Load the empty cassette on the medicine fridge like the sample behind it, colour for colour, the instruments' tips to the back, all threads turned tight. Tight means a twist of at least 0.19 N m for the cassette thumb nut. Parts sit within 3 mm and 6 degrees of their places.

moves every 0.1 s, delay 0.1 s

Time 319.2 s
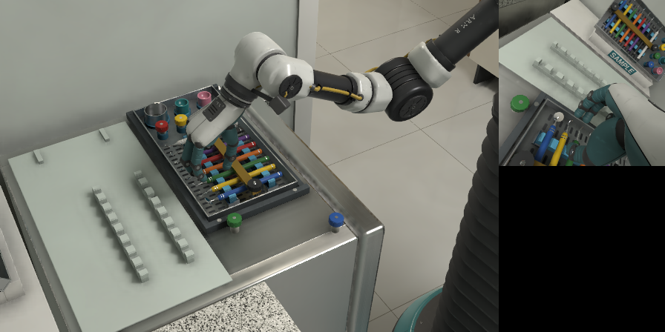C542 R482707473499600500412499452037t515521624i524573625m507573625r490540566l478539560e572692508

R516499459501500499500
R510503474
R506507487
R503505496
R502500499
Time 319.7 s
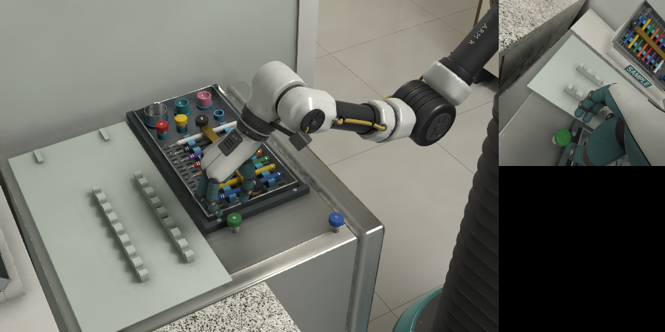C542 R488710457500600501412501452037t515521624i524573625m507573625r490540566l478539560e576691498

hold
hold
R503503500
R505509500
R505514500499499500500
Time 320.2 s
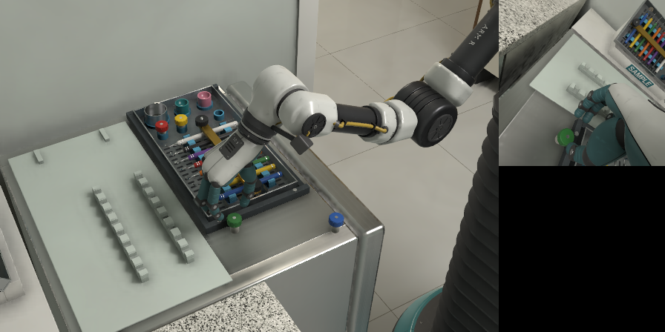C542 R488712457500600501412501452037t515521624i524573625m507573625r490540566l478539560e577692498

R504515500t500505500i500495500m500495500
R503513501
R502510500t500505500i500495500m500495500
Rt500505500i500495500m500495500
Rt500504500i500495500m500495500
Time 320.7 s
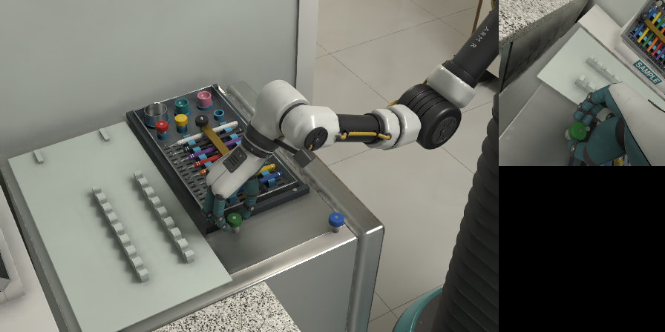C542 R489719457500600500413500451024t515527625i524566625m507566625r490540566l478539560e579695499

R501498500t500505500i500495500m500495500
Rt499500500i500495500m499500500
Rt500504499i499498499m500498499
Rt501512497i499496499m500495498r500500498l501500498
R501497500t502513496i499496498m500494498r500500497
